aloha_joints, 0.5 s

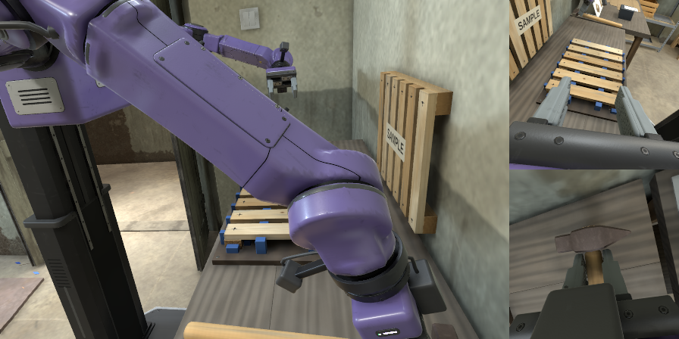R joints 101 38 22 58 -17 -30 -5, 656 -448 873, 41 7 -91, -7 -99 -11, 24. L joints 81 82 80 98 140 74 -121, 471 277 1043, 10 -92 -37, -99 -11 0, 60. Torso joints 831. Base. Camera 554 -709 1193, -18 91 -36, 98 15 -10
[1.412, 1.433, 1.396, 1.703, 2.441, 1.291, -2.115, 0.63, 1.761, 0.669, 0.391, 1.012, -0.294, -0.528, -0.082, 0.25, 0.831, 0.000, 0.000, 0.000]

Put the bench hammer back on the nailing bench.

[1.412, 1.436, 1.396, 1.704, 2.442, 1.292, -2.117, 0.63, 1.556, 0.638, 0.497, 0.851, -0.247, -0.505, -0.170, 0.00, 0.831, 0.000, 0.000, 0.000]
